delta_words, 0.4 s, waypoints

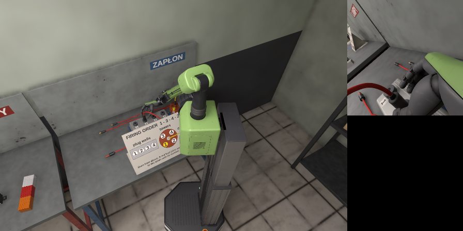R -226 1221 1092, -35 46 -81, -90 9 43, 37, tips 15 21 125, 24 73 126, 6 73 125, -10 41 66. Base. Camera 1348, -1 75 67, 100 1 0

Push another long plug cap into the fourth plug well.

R left 30 up 60 away 40 tipaway 0 open 1t501500500i501501500m500500500r500500499 B500500500
